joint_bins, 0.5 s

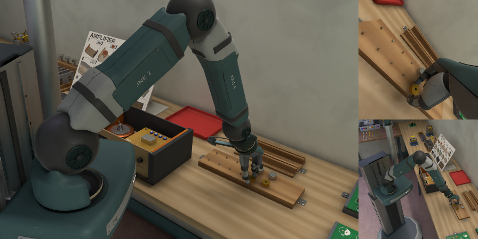R joints -46 47 109 -11 -18, 443 403 38, 12 -13 -98, 50 86 -5, 16, tips 15 25 124, 16 69 125, 6 43 74. Torso joints 649. Base. Camera 334 -535 722, -11 87 -48, 99 16 5

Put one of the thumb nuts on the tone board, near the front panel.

128 128 128 128 128 19 128 130 128 128 125 128 128 128 128 128 128 128 128
